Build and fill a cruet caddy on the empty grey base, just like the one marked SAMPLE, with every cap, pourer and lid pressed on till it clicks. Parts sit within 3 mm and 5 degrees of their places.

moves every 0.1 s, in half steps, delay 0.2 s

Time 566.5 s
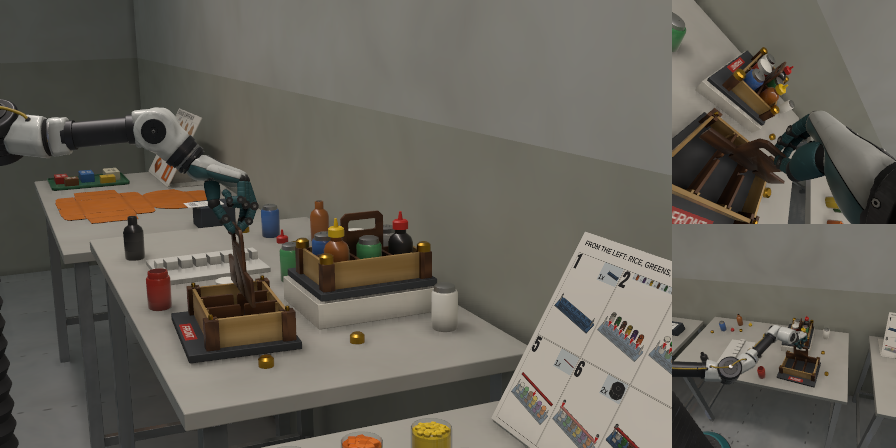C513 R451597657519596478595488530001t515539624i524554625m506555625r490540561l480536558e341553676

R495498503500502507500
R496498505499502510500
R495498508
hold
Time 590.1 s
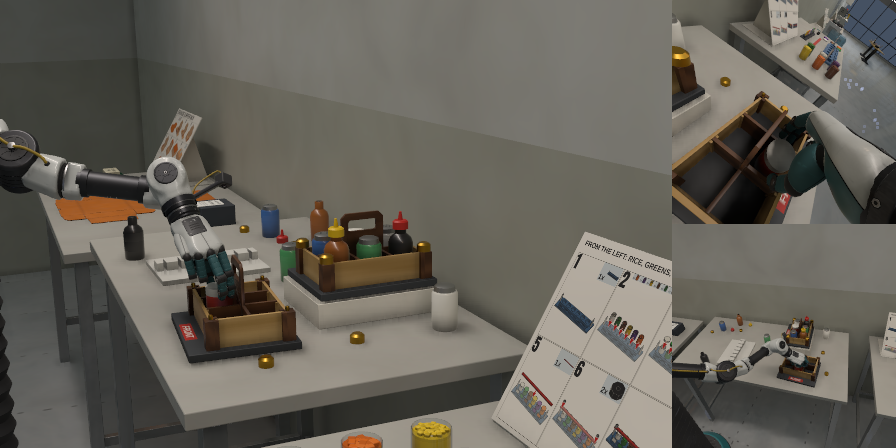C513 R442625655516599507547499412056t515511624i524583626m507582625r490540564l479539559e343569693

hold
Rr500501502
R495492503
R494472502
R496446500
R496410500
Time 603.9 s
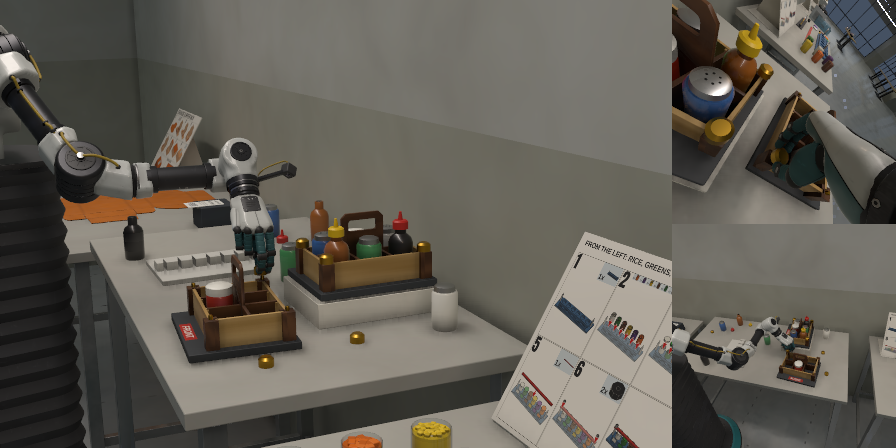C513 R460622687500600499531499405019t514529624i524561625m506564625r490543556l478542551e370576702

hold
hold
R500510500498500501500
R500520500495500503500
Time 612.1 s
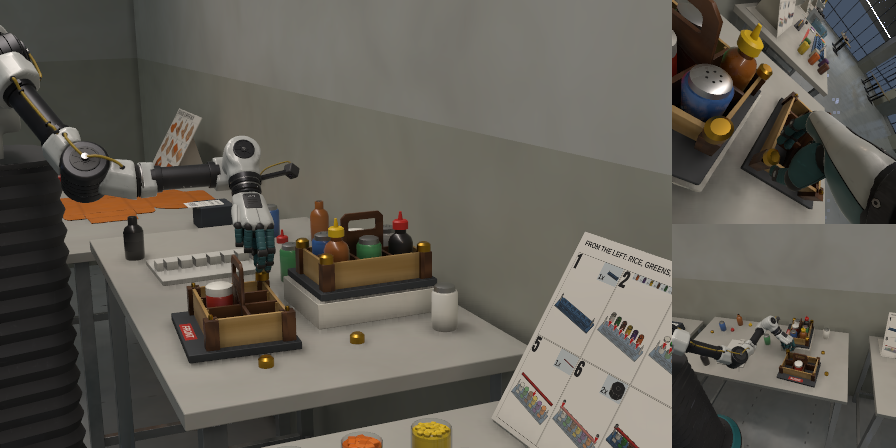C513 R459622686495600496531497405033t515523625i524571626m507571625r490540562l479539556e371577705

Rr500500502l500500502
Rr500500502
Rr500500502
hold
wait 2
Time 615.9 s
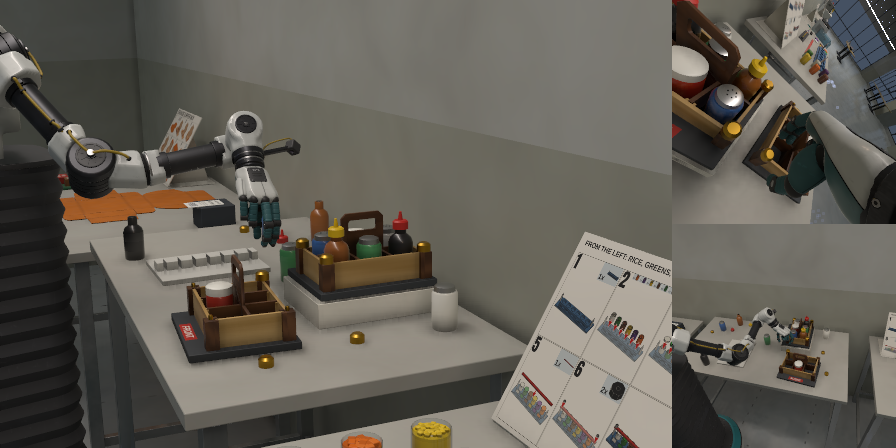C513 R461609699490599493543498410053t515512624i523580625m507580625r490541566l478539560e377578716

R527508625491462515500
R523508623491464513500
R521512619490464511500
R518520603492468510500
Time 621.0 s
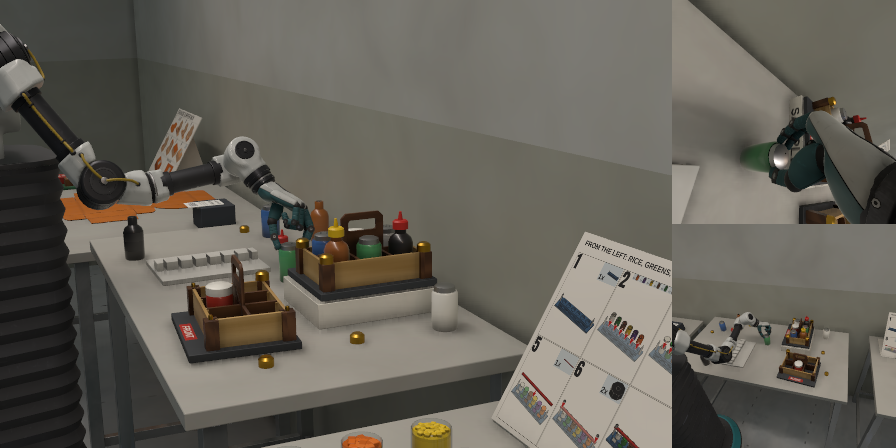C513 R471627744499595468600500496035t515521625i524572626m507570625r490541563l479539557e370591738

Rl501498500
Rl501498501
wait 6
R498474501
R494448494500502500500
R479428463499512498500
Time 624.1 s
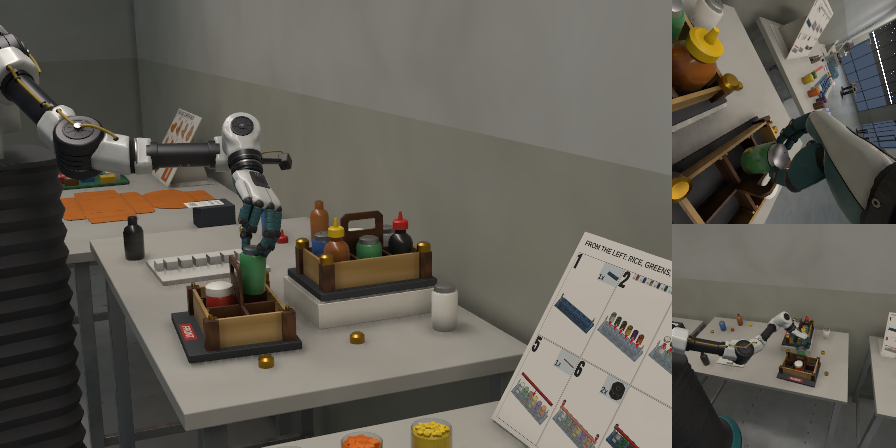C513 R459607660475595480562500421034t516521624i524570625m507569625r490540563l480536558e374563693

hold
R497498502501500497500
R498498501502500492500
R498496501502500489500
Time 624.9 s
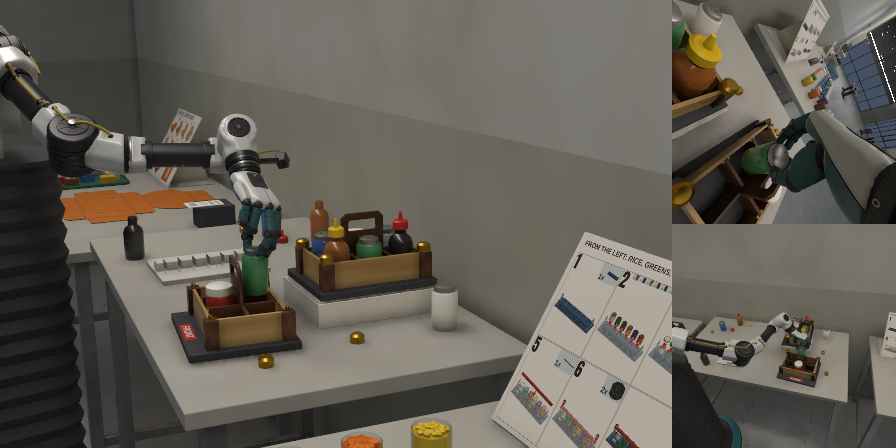C513 R459608660480596481561497421034t516521624i524570625m507569625r490540563l480536558e371562689

hold
R496516500502500496500
R493536500503500493500
R493550500
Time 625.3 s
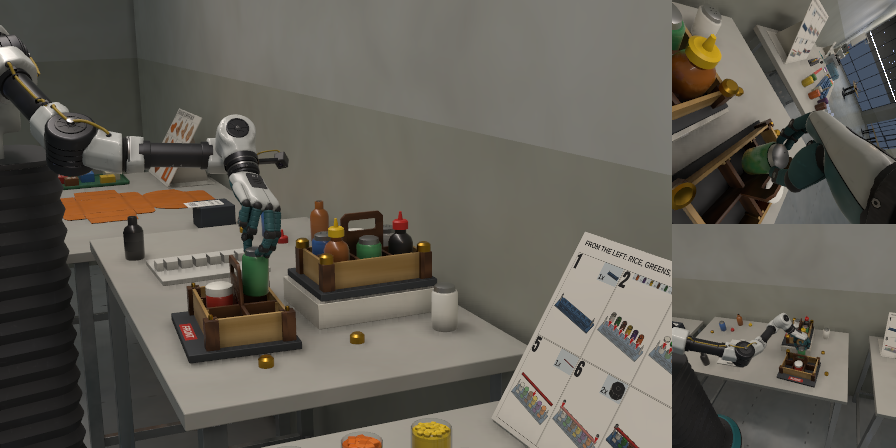C513 R460608660482597482561497421034t516521624i524570625m507569625r490540563l480536558e370561688

R496550500501500497500
R498542504
R498524504
R498508504
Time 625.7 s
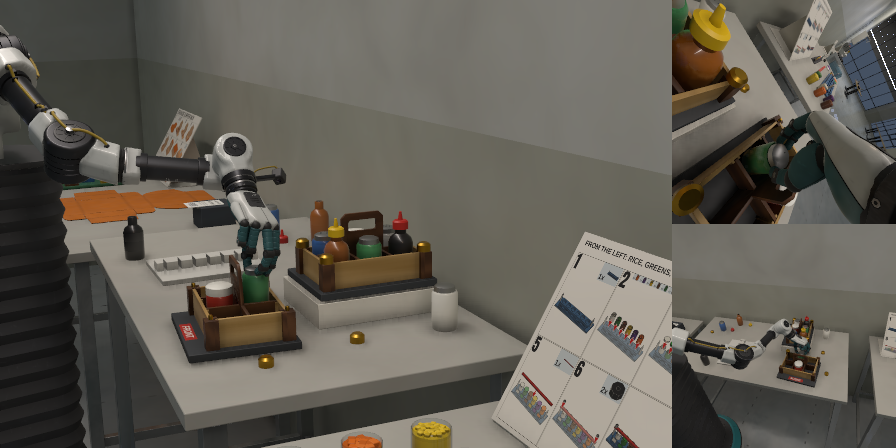C513 R459620660484597483561496421034t516521624i524570625m507569625r490540563l480536558e369567692

hold
hold
hold
hold
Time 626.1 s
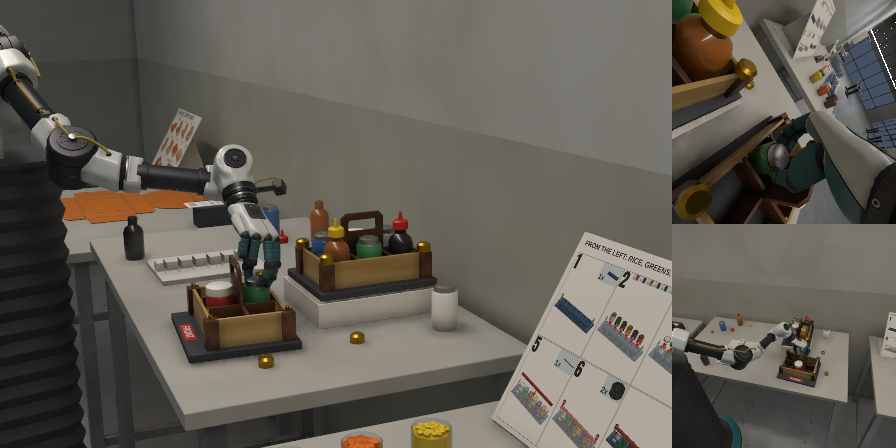C513 R459622660485597483561496421034t516521624i524570625m507569625r490540563l480536558e369568693

hold
R498494501
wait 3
R497500502
R497504502
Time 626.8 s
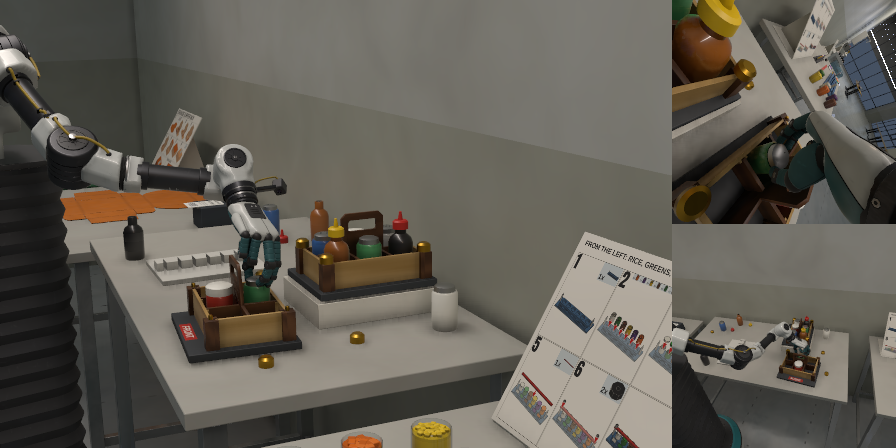C513 R459622660485597483561496421034t516521624i524570625m507569625r490540563l480536558e369568693

R497504502
hold
hold
Rt500505499i500498499m500498499l500499501
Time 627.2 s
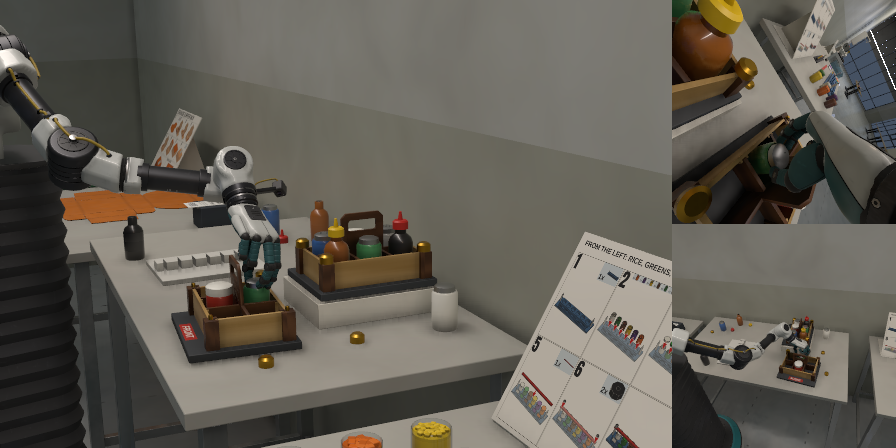C513 R459623660485597483561496421034t515521624i524570625m507569625r490540563l480536558e370569694

Rt500499500i500500501m500499500l500501500
Rt500498500i500502500m500502500l500501500
Rt500496500i500504500m500504500
Rt501495500i500507500m500507500r500500501
Ri500506500r500500502l500501500
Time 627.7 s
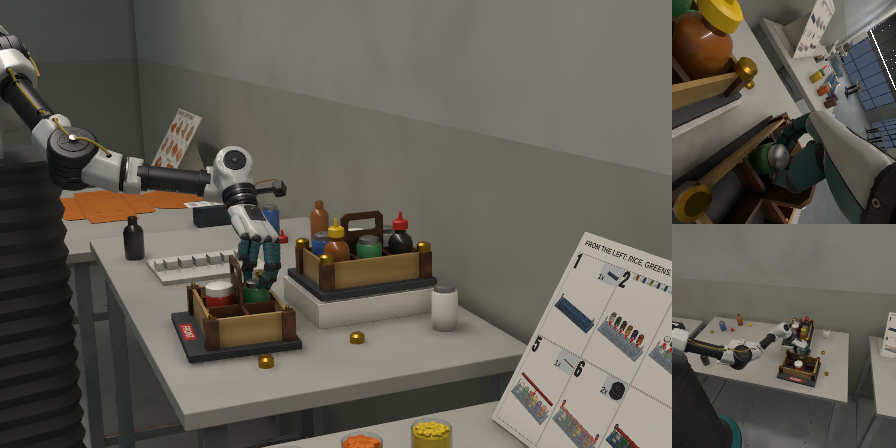C513 R459623660485597483561496421037t515519624i524571626m507570625r490541563l480536558e370569694

Rt500499500i500503500
Rt500501500r500500502l499502501
Rl500501500
Rl500501500
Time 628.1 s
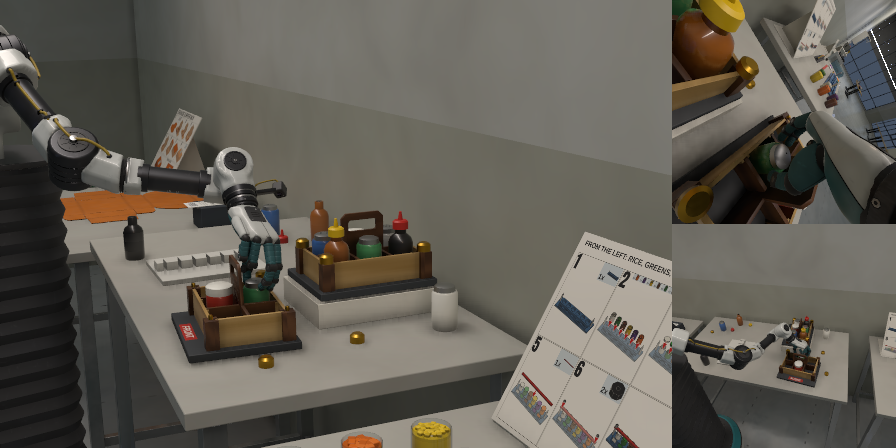C513 R459623660485597483561496421046t515516624i524577625m507577625r490541566l479539559e370569694

Rl500501500
Rl500501501
hold
R497484502
R497464502
R497440514500498500500
R497422533500492500500
R496432564502484499500
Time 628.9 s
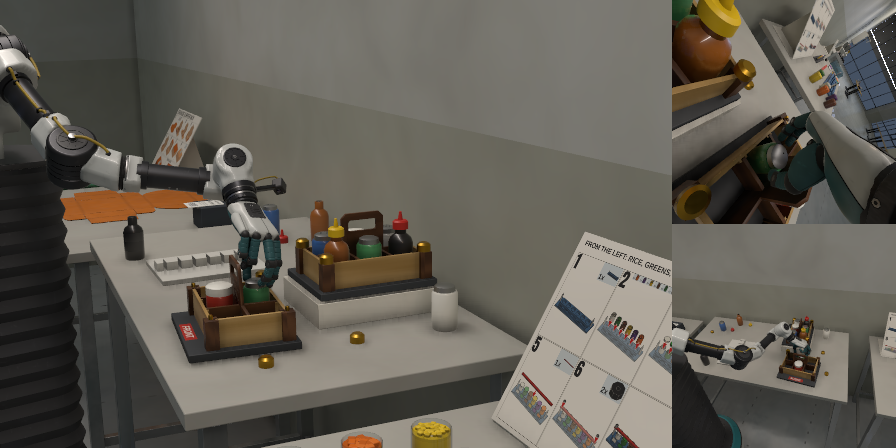C513 R459619660485597483561496421046t515516624i524577625m507577625r490541566l479539560e369565690

R496456602503476498500
R497484625505470497500
R498500631506468498500
R499508633506468498500
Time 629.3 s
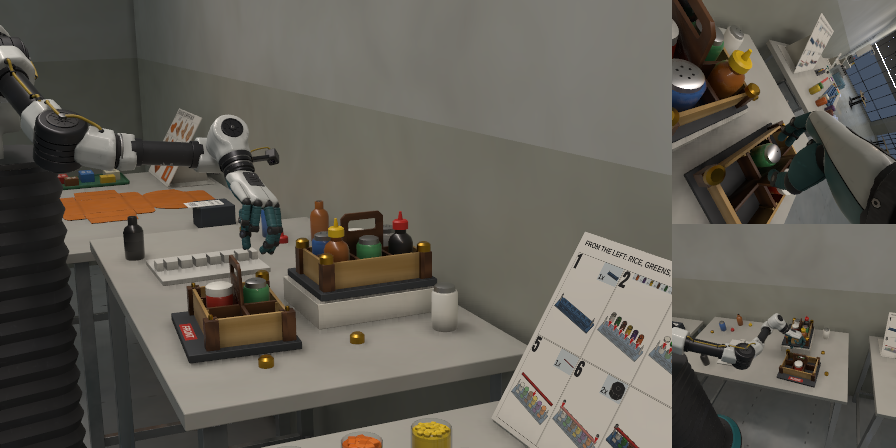C513 R459608676489598482572496430046t515516624i524577625m507577625r490541566l479539560e366560684

R501510632506468498500
R501510632504466500500
R498510631504466500500
R498510631506468498500
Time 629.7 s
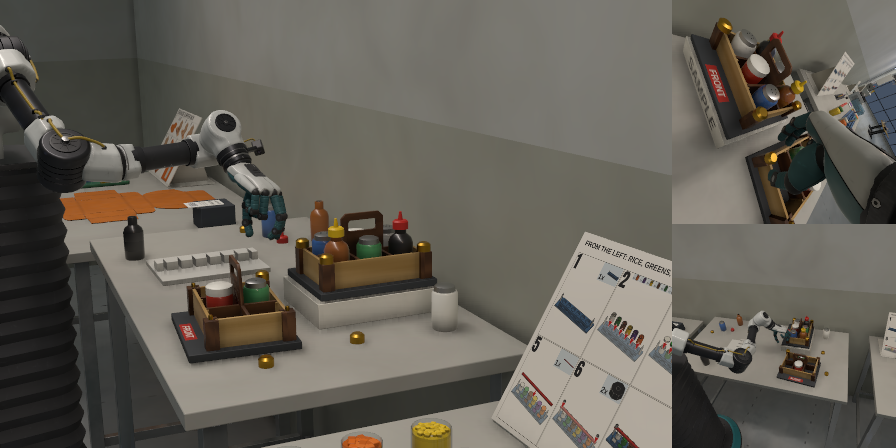C513 R459610704494599484586497449046t515516624i524577625m507577625r490541566l479539560e366576697

R500510630506468498500
R500510630506468498500
R500510630504468500500
R499510629504468500500
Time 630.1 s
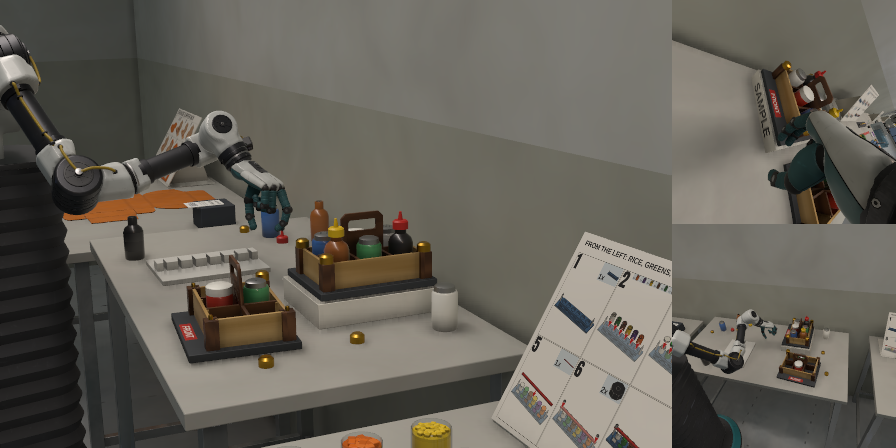C513 R460613732498599487596498471046t515516624i524577625m507577625r490541566l479539560e366589718

R499510629506466498500
R498508631506466498500
R498508627506468501500
R499508629506468501500
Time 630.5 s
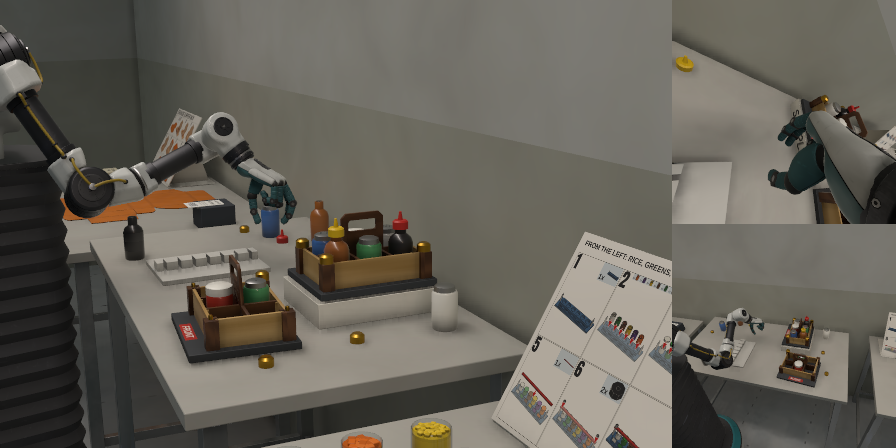C513 R460615760501600490600498495046t515516624i524577625m507577625r490541566l479539560e365594740

R499510629506468501500
R500510630506468501500
R498508627506468501500
R498508627506468501500
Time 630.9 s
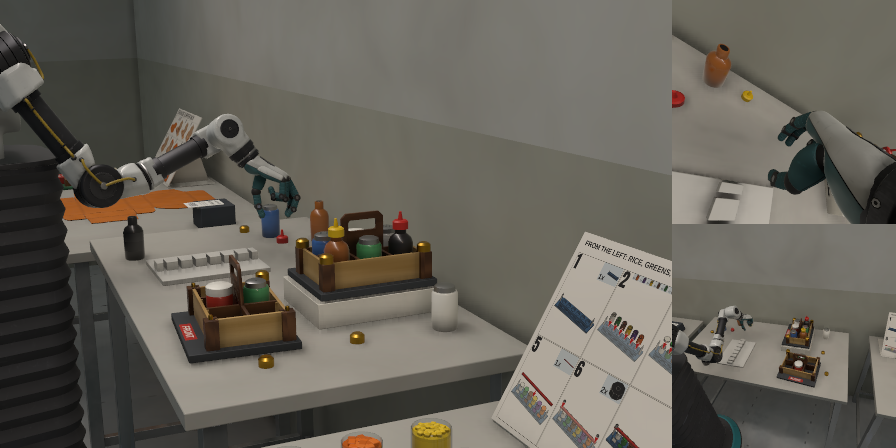C513 R461618788502600494598500519046t515516624i524577625m507577625r490541566l479539560e365592760

R499510629506468501500
R498518624506470501500
R499534621506470501500
R500550593504476502500
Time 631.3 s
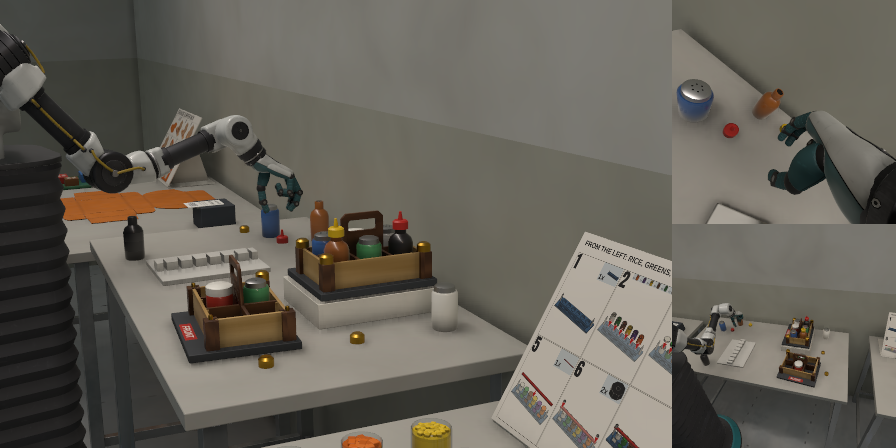C513 R461621815501600497591500542046t515516624i524577625m507577625r490541566l479539560e367585776

R498560546503488501500
R498552511
R496526498
R497504495
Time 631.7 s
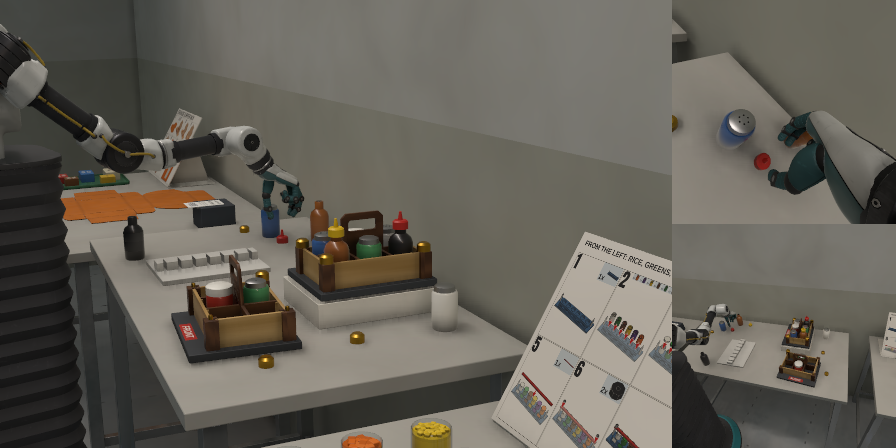C513 R461632832500600499584501555046t515516624i524577625m507577625r490541566l479539560e370578783

R496498498
hold
R498502501500496500500
R497512499500490500500
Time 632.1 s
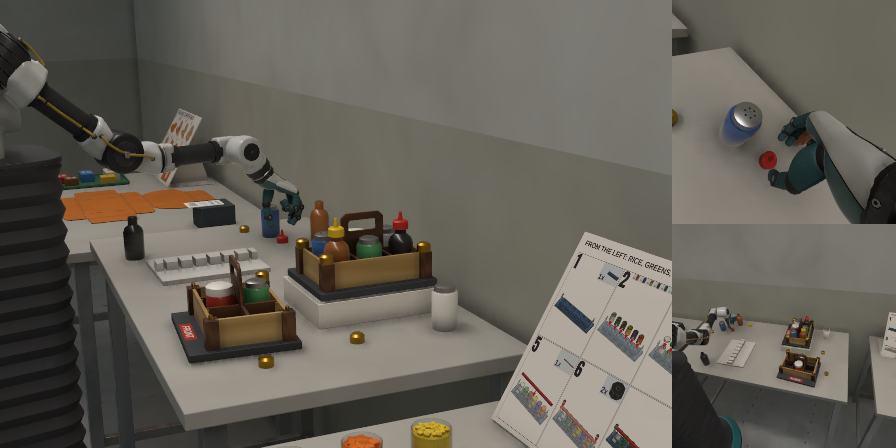C513 R461635831500600500584500554046t515516624i524577625m507577625r490541566l479539560e370579782

R496522498500488500500
R496526498500490500500
R497528499500494500500
R497530499
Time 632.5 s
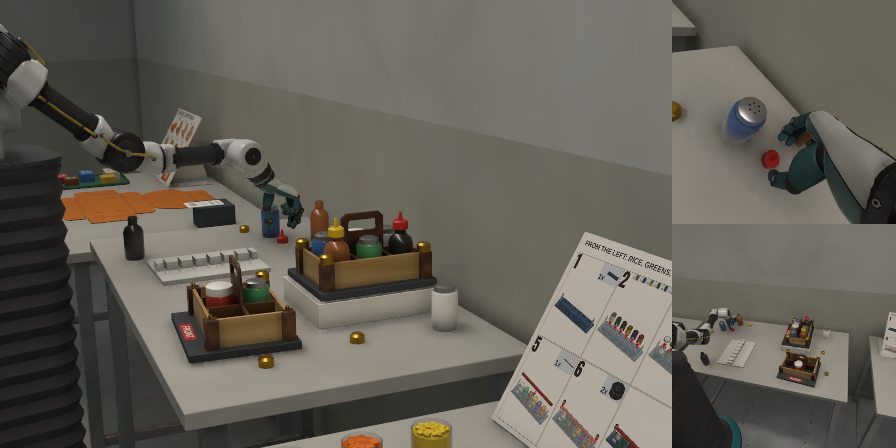C513 R461638831500600500580500560046t515516624i524577625m507577625r490541566l479539560e372578782

R497524499
hold
hold
hold
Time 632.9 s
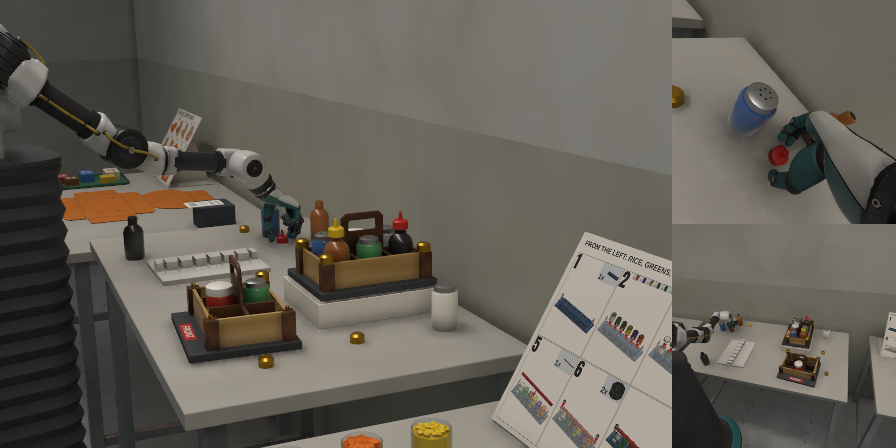C513 R461645831500600500579500561046t515516624i524577625m507577625r490541566l479539560e373576782

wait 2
Rt500505500i500495500m500495500
hold
Rt500505500i500495500m500495500
Rt500504500i500495500m500495500
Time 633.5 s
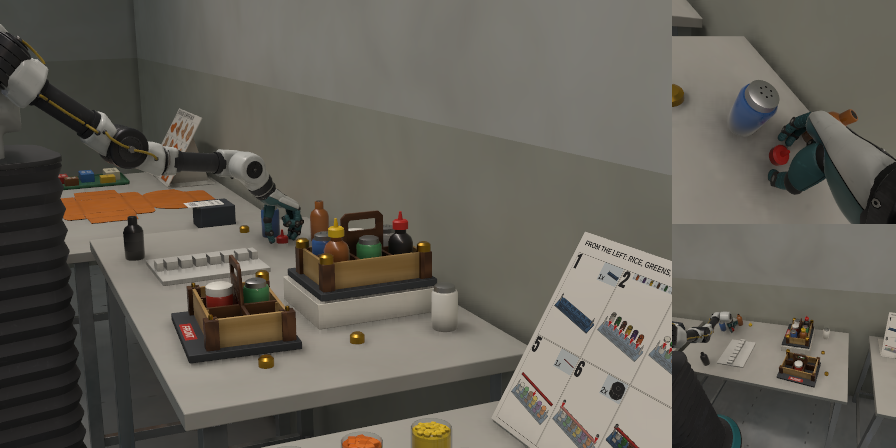C513 R461645831500600500579500561041t515519624i524575625m507574625r490541566l479539560e373576782

Rt499504500i500495500m500495500
Rt499504500i500494500m500495500
Rt500504500i500494500m500495500
Rt500505500i500494500m500495500
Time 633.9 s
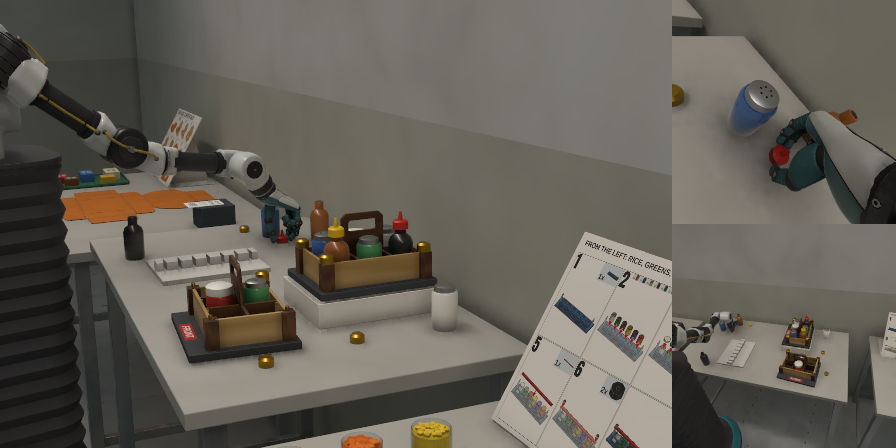C513 R461645831500600500579500561030t515524624i524568626m507568625r490541566l479539560e373576782

Rt500502500i499499500m500499500
Rt501509498i499497499m499497499r500500499l500500499
Rt502517495i498493497m499494497r500500497l500500497
Rt502521494i499490497m499491496l501500497
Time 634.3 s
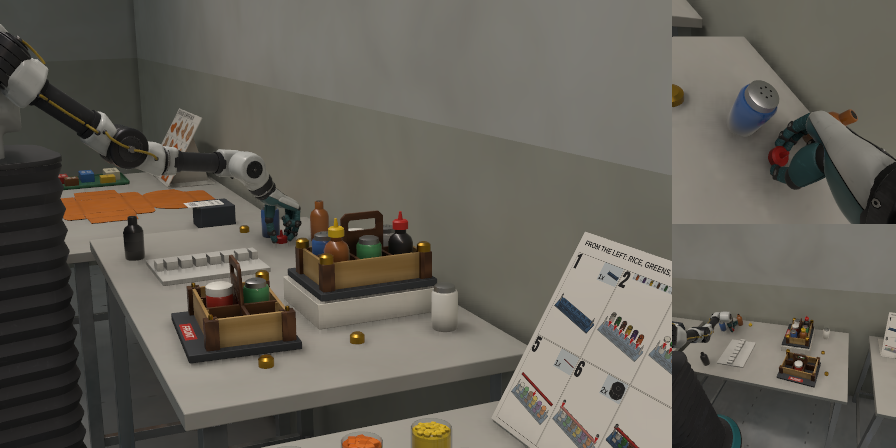C513 R461644831500600500579500561026t515524625i524565626m507566626r490541566l479539560e373576782

Rr500500497
Rt501520494i498488497m500490496r500500498l502498500
hold
Rt502520494i498489497
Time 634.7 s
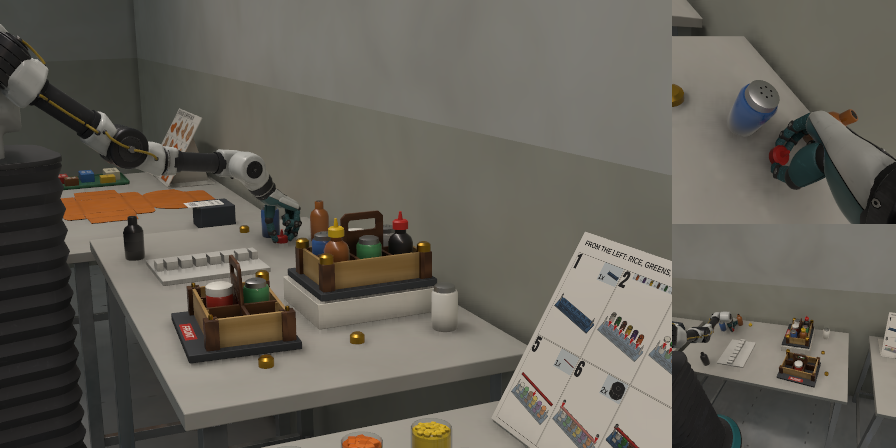C513 R461645831500600500579500561023t515527624i524565625m506565625r490541563l479539557e373576782

Rl501499501
hold
Rl501499501
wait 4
R497476502
R494456499500498500500
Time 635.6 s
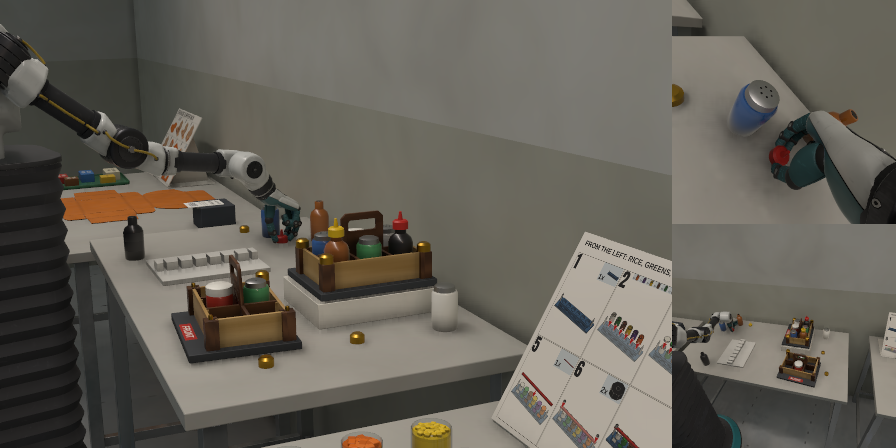C513 R461645831500600500579500561023t515527624i524564626m506565625r491540562l481536558e373576782

R477452486500486500500
R457460473500476500500
R445464466500470500500
R434462459500462500500
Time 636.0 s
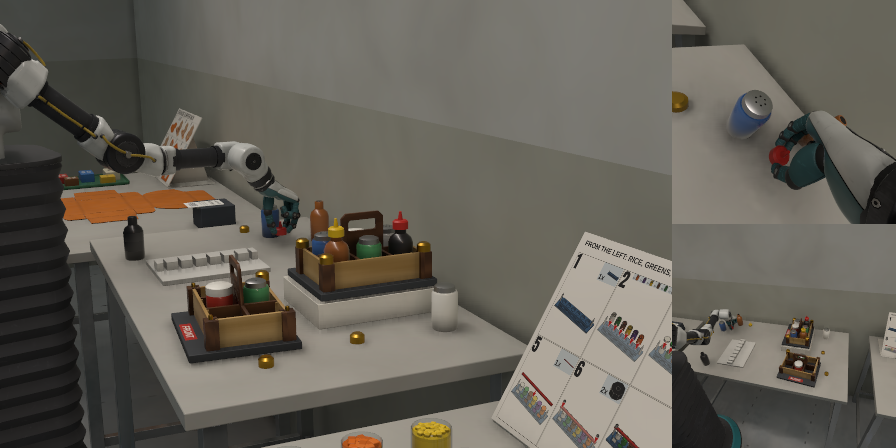C513 R458637829500600500575500566023t515527624i524564626m506565625r491540562l481536558e368583778

R421462450500454500500
R411462442500446500500
R404460438499440503500
R398458432499438503500
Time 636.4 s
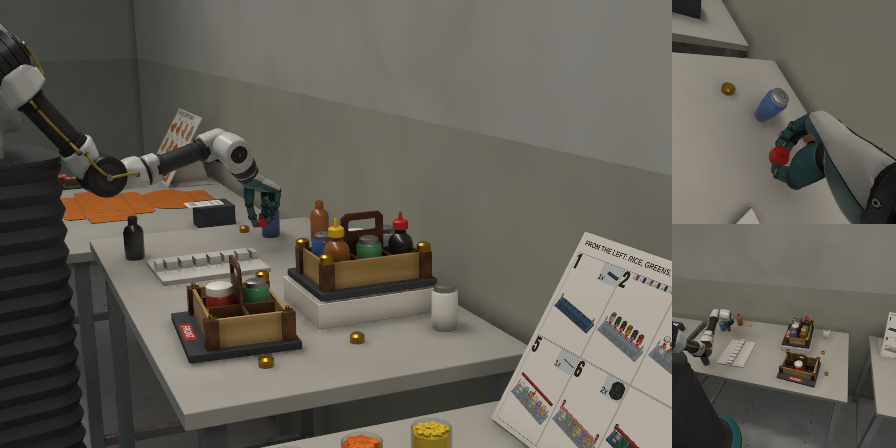C513 R444630820501600500553499585023t515527624i524564626m506565625r491540562l481536558e359594766

R395460432499438503500
R393460433499436503500
R393458433499434503500
R395458432499436503500
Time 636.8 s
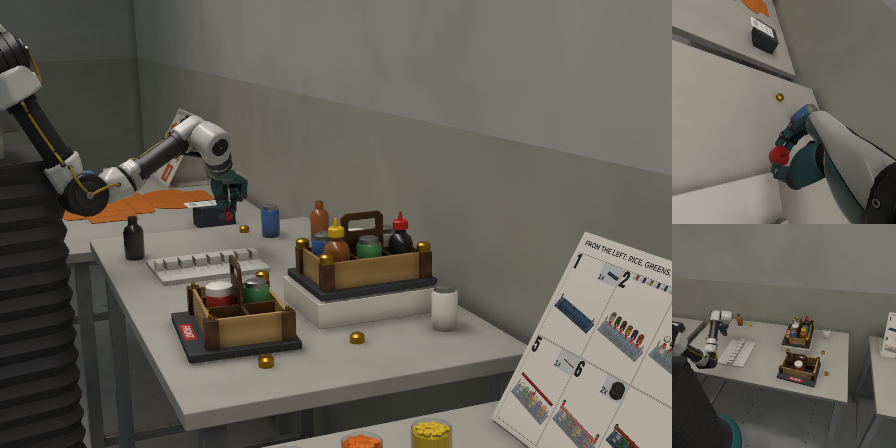C513 R422622805501600500511500599023t515527624i524564626m506565625r491540562l481536558e354600748

R395460432499436503500
R401464437499440503500
R417468448499450503500
R443478465499466506500
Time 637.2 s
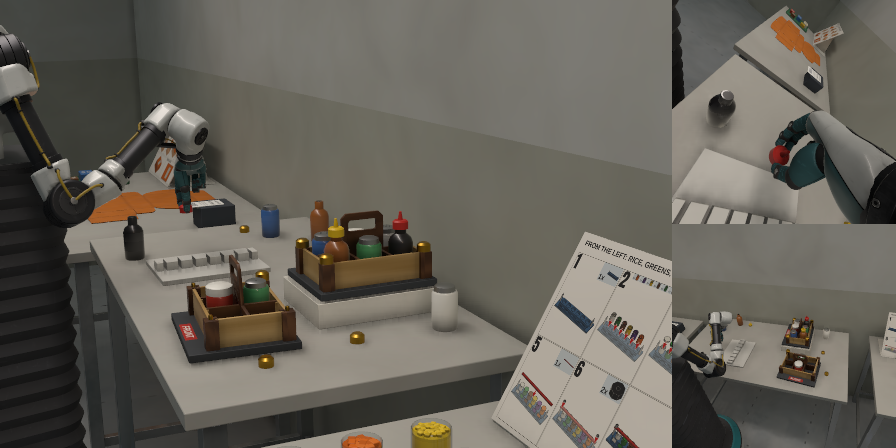C513 R400613791502600500465500594023t515527624i524564626m506565625r491540562l481536558e353598726

R471488485499482506500
R492496498
hold
hold
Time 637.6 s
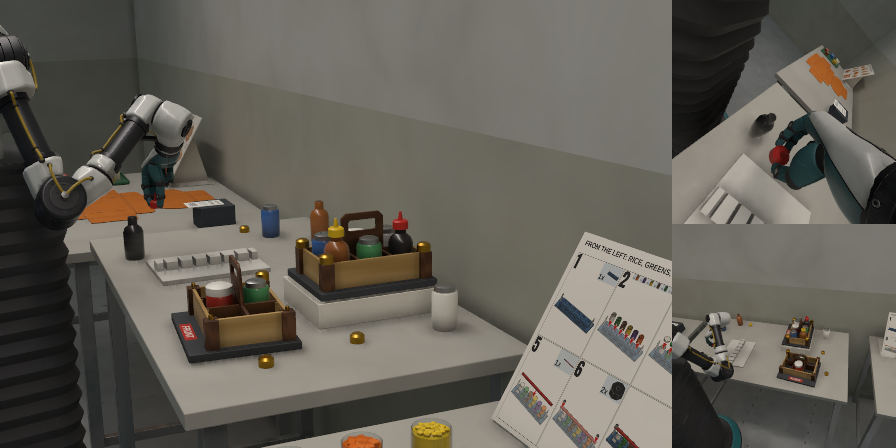C513 R390610784500600500446500584023t515527624i524564626m506565625r491540562l481536558e354596718

hold
hold
R502500503
hold
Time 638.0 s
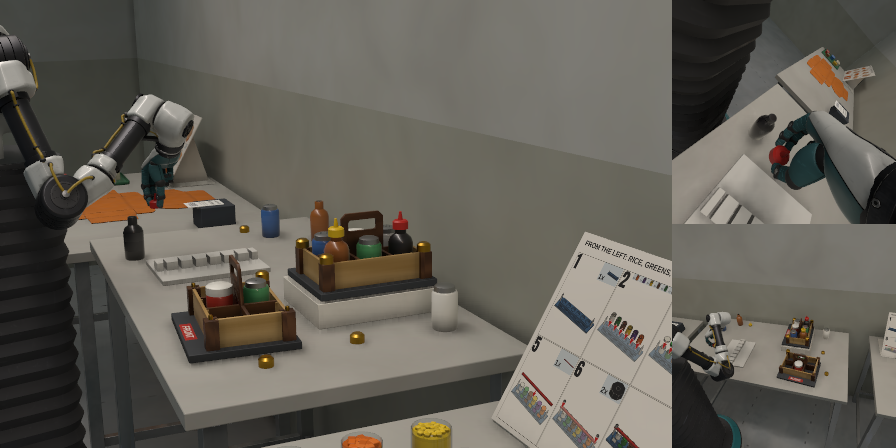C513 R390610784500600500446500584023t515527624i524564626m506565625r491540562l481536558e354596718

hold
hold
B500502500
B498511500
B495524501
